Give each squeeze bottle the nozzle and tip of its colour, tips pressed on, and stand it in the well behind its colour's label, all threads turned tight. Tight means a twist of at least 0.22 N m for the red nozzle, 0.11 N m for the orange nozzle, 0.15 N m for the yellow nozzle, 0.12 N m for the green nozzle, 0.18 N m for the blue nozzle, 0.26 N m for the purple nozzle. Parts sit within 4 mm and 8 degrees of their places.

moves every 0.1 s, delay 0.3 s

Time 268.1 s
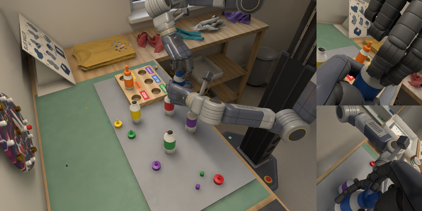C545 R518618409500600499568499427040t514519624i524574626m507574625r490540566l478539559e520583500 L518636414517539591598504480018t516471624i523440625m506438624r490457556l478458551e611644365

R501500500500470500500e495490470 L502499500500519500500
R502500500500482500500 L502499500500511500500
R502499501
hold
hold
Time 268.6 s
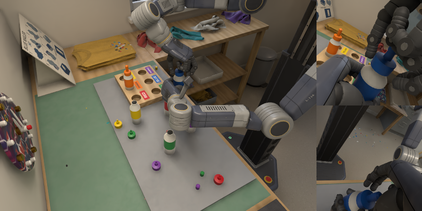C545 R518617409501600499599499489040t514519624i524574626m507574625r490540566l478539559e514578480 L520636413555538574579505439018t516471624i523440625m506438624r490457556l478458551e589630360

R500499499501500501500t500504500i500496500m500497501 L501500500499500500500
R499498499t500505500i500494500m500496501 L501500499499500501500
R499497500501500501500t500505500m500495500e499490498 L501499499499500501500
R500497500t500505500i500494500m500494500e499489498 L501499499499500501500
Rt501500500i500494500m500494500 L501499500
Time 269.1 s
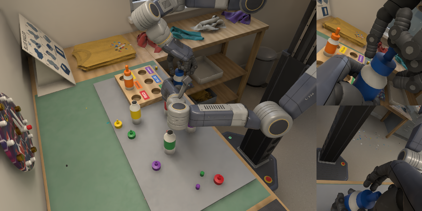C545 R517617409500600499600500492037t515521624i524572626m507573625r490540566l478539559e514577478 L520636413555539573579504438018t515471624i523440625m506438624r490457556l478458551e588629360

Rt500499500i500499500m500495500
R501499500t501509498i499497499m500497498
R501499500500502501500t502523493i498492497m499493496r500500498l501500498 L501500500500499500500
R501499500500512501500t503534488i498485495m499487494r500500497 L501500500500492500500t499489497i500505499
R502499500500524500500t503534487i498483494m499485493l501500497 L501500500500485500500
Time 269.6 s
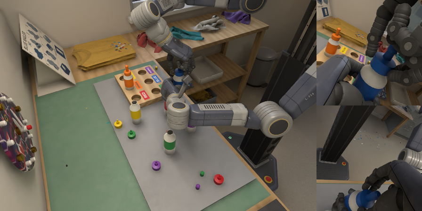C545 R517617409500600500600500492029t515522625i524566626m507566626r490540566l478539559e514574478 L520636413555540573579505438017t516471624i524440625m506438624r490457556l478458551e588628360

R503499500500535500500m499484493r500500497e505497533 L502500500500478500500
R502498501500543500500r500500497l501500498 L502500501500473500500
R502498501500546500500l500500498 L501500501500471500500
R501499500500547500500t506532487r500501497l500500498e514497539 L500501500500471500500e523514508
R501499499499547500500 L500501499500471500500e540519516
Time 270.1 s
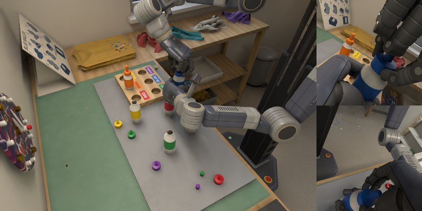C545 R517617409499600501587501452024t513527624i524565625m506567625r490540562l479539556e516574487 L518636413534541585592505461018t515471623i524440625m506438624r490457556l478458551e597636361

R501499499499546500500r500501497l500501498e517479532 L501501499500470500500
R502498500500543500500 L502500499500472500500
R502498500500540500500e512473514 L501500499500475501500
R502499499500539500500t506532488i497483494r500501499l500501499e506488507 L500501499500476500500t501488498
R501499499500538500500e500499499 L500501499500476500500
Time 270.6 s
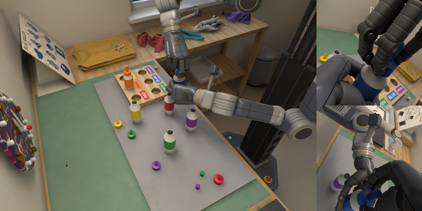C545 R517617409500600501518501402024t513527624i524565625m505567625r490541558l478540553e524569508 L516636413485541590599504515018t515471623i524440625m506438624r490457556l478458551e620647369

R501499499500537500500e494508492 L500501499500477500500
R501499499501536500500r500501499l500501499e490503486 L501501499500478500500
R501499499501536500500 L501501499500478500500
R501499498501537500500 L500501498500477500500
R501499498500540500500 L500501498500475500500
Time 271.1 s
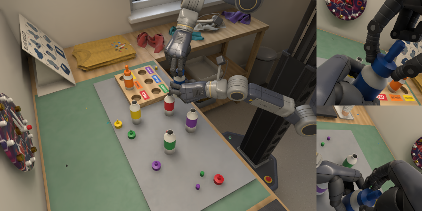C545 R518617409501600500449500414024t513527624i524565625m505567625r490542557l478541552e526565511 L514636412447541574582504556018t515472624i525440625m506438624r490457556l478458551e633650375

R501499499500542500500 L500501498500473500500
R501498499500545500500e488486448 L500500498500471500500
R501498499501547500500 L500500498500470500500
R501499499501547500500e495489447 L500500498500470500500
R501500499501547500500e501483452 L501501498500470500500
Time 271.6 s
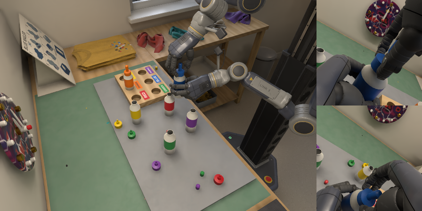C545 R517617409501600499404501472024t513527624i524565625m505567625r490543556l478542551e519559494 L513636411419541543549505587018t515472624i525440625m506438624r490457556l478458551e631649376

R502499500501547500500t507532487e506480457 L501500498499470500500
R502498500500544500500e509481465 L502500499499472500500
R501498500500537500500e507488475 L502500499500477500500
R501498500500528500500t514532488m500482493 L501500499501483499500t502488497i498506498
R501499500500515500500t517532488 L501500498501490499500
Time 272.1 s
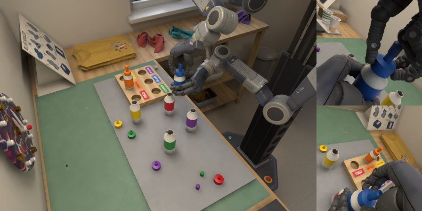C545 R517617408500600499417501556023t509528623i524564625m505567625r490543556l478542551e518551467 L513636408409540493495505600018t515472624i525440625m506438624r490457556l478458551e610644385

hold
R502499500t519532487m499482492 L501500499
hold
hold
Rt519533487 Li499503499m500504498
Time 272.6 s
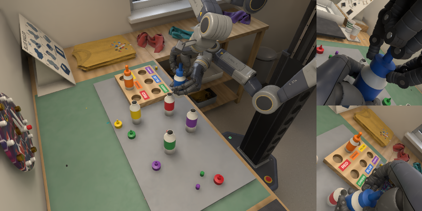C545 R517617408500600499440500580022t507528623i525562625m507568625r490543556l478542551e520549459 L513636407412541475475505597017t516472624i524441624m506439624r490456556l478458551e601639393

Lt500495499i500501500m500502499
Lt500501500i500499500m500499500r500500501
Ri496483494m498483493 Lt499502500i500499500m500498500r500500501
Rt508534486m499486494 Lt500502500i500498500m500497500r500499500
Rt502533486i496481493m500488495 Lt500503500i500497500m500496500r500500499
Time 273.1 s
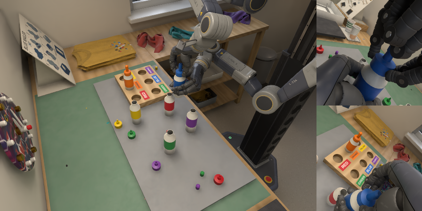C545 R517617408500600499440500580024t515526624i525564625m507566624r490543556l478542551e520549459 L513636407412541475475505597018t516473624i524440625m506439625r490456556l478458551e601639393

Rt498533487m500490496 Lt500509500i500487500m500488500r500502503l500501502
Lt499516500i501477500m500478500r500501503l500502505
Rt495532487 Lt499511500i500482500m500481499r500502506l500501504
Li500491500m500491500r500500504
Rt494532487 Lm500500501r500500502l501500502
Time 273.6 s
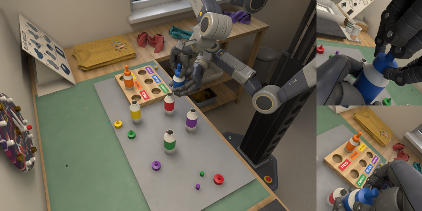C545 R517617408500600499441500580023t526527624i522566625m505563624r490543556l478542551e520549459 L513636407412541475474505596036t516481624i524430625m506429625r490457558l478459552e601639393

Lm500502501r500500502
Ll500500502
R497496498500491500500t496532487i499481493m501487494 L514499503l500500502e510504503
R490491497500478500500 L531497508r500501501e523510507
R484486503500471500500e498496527 L533481508500503500500e525510509
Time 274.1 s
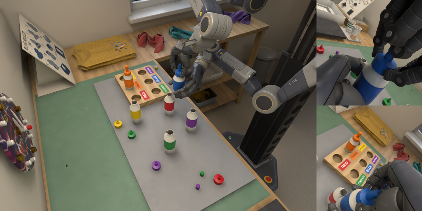C545 R517617408500600499441501580024t520527624i522566625m505565625r490543556l478542551e520549459 L513636407412541474474505596058t515489624i524416625m506416626r490458564l479460557e601639393

R481484511500468500500e494509541 L523458502500506500500r500501501l501500501e515505505
R479493523500473500500e493521552 L513457491500515499500
R479505535500481501500e498524556 L507470480501526498500r500501501l500501501
R481512539501486501500e504522556 L505479474501532499500
R484512537501488501500e508524554 L506483473500532499500
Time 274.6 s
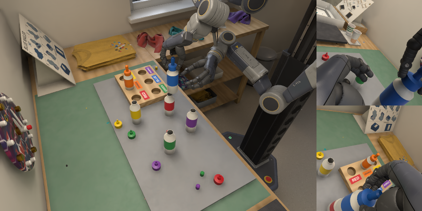C545 R509611411501600499411501546024t513527624i523565625m506567625r490543556l478542551e519548471 L525624409411541482482504598058t515489624i524416625m506416626r490459565l479460559e610642396

R485511536501488501500t506531488i498483494m499483493 L507487475500531499500
R485512535500489501500 L506489478501529499500
R487512532500490500500 L505491481500527500500
R488510529501491500500 L503493482500525500500
R488510527501492500500e522504532 L503494482500523499500
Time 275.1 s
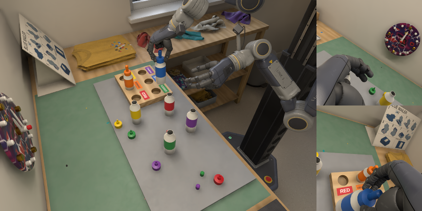C545 R498618432500600501402500521024t512528624i524565625m506567625r490543556l478542551e522560502 L528615398418545534540503592058t515489624i524416625m506416626r490460566l478461560e628649381

R487510527500492501500e524504530 L503495483500524499500
R487510528500491501500e526508530 L502499483499526499500
R488512530500490501500e527509526 L502502483499527499500
R487513530500490501500 L503504483499528499500
R489516525501492500500t507531488 L503515481499532499500
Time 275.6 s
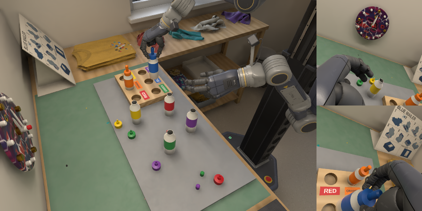C545 R490624448499600501400499504024t513527624i524565625m505567625r490543556l478542551e534565522 L529612389443547568577501564058t515489624i524416625m506416626r490460566l478461560e631649378

R493520519501494500500 L503531478499536498500
R496515510 L502544481499530499500
R500505503500499501500 L502553487499520501500
L503551494499511501500
L503540498499504500500
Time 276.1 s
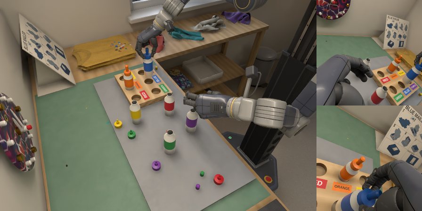C545 R484634462499600502401499489024t514527624i524565625m505566625r490543556l478542551e547571533 L532622379491549587599500511058t515489624i524416625m506416626r490460566l478461560e615646372

L502523500
L501508500500500500500
L501501500
hold
R501499499
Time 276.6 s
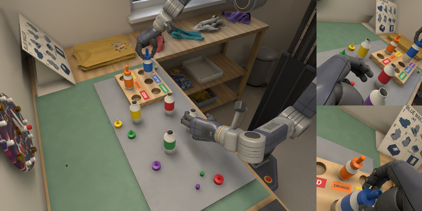C545 R484634462498600502401498488024t515527624i524565625m505566625r490543556l478542551e548572534 L533643376503550587600500496058t515489624i524416625m506416626r490460566l478461560e616646371

hold
R502502500 L500505502
R502509500499500500500 L499517506499500500500
R501513499e498507499 L498528510
R501514500 L497536515
R502512499 L497538519
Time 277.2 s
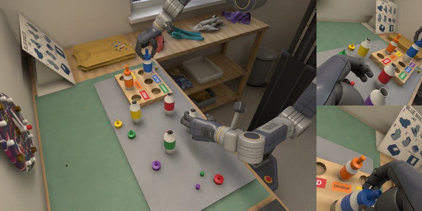C545 R484635462498600502401498488024t515527624i524565625m505566625r490543556l478542551e548572534 L533644377503549587600500496058t515489624i524416625m506416626r490460566l478461560e617647371

R502509499t503532488i497482494m501484493 L498535522
R501507500500500500500 L499528522499500500500
R502508500 L500518520
R502510500t504526491i497486495m499487495r499501499 L502509514
R501511499t504523493i497488496m499489496 L502502506
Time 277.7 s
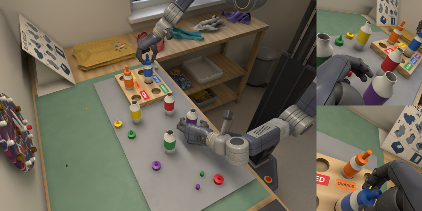C545 R484642462498600501401499488024t515527624i524565625m506566625r490543556l478542551e547577534 L530663386504550587600500496058t515489624i524416625m506416626r490460566l478461560e622648374

R501509499
R501505499
hold
R502500500t505527491i498487496m500488495
Rt505530489i498485495m500486494
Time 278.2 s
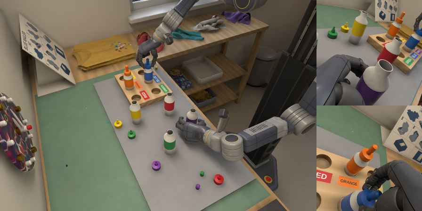C545 R484648462499600501401499488025t514526624i523564625m506566625r489543555l478542551e547581534 L530668392504551586600500496058t515489624i524416625m506416626r490460566l478461560e625649376

Rt503517495i499491497m500492497 L501500500t500495500i500505500m500505500
Rt500501500i500499500m500499500 L501500501
Rt499498500i500501500m500501500 Lt500495500i500505500m500505500
Rt500498500i499503500m500503500 L501499501t500496500i500505500m500505500
Rt500497500i499504500m500504500 L501499502t500496500i500505500m500506500
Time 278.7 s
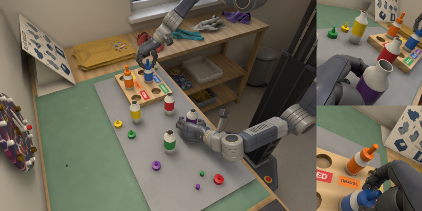C545 R484648462499600501401499488025t514526624i523565625m507566625r489543555l478542551e547581534 L530668392504551586600500496056t515488624i524417625m506417626r490460566l478461560e625649376

Rt500495500i500506500m500505500r500499502l500499501 Lt500496500i500505500m500506500
Rt501497500r500499504l500499502 L502500501t500496500i500505500m500506500
Rt501499500r500498507l501498505 L502500501501500501500t500496500i500505500m500506500
Rr500500505l501499503 L501499501t500496500i500504500m500506500
Rr500500502l501499505 L501499501t500496500i500504500m500506500
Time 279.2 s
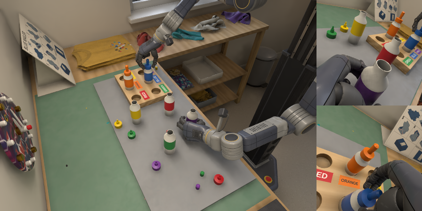C545 R484648462499600501401499488034t514521624i523570625m506571625r489543556l478542551e547581534 L530668393504551586600500496040t515481624i524426625m506427626r490460566l478461560e626649376

Rr500500502l501499504 L501499501t500496500i500504500m500506499
L501500501t500501500i500504500m500501499
Rr500500502 L501500501i500504500
Rr500500502l500500501 L501500501i500505500
L501499501i500505500
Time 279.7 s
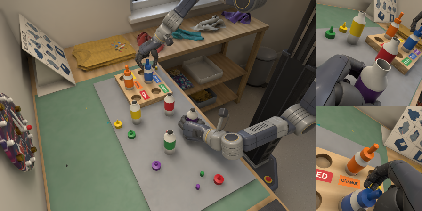C545 R484648462499600501401499488038t514520624i523572625m506573625r490542562l478540558e547581534 L530668394504550586600500496028t515477624i524433625m506434626r490460566l478461560e626649376

Rr500499501 Li500505500
R501491500e498491499 Li500505500
R501473500r500499501e500480502 Lt500492499i499502499m500503499l501500499
R505465490500499500500e495479498 Lt501483497i498504498m500506498r500500497l501499498
R512473471500497500500e484485489 Lt501482496m500506498l501499497
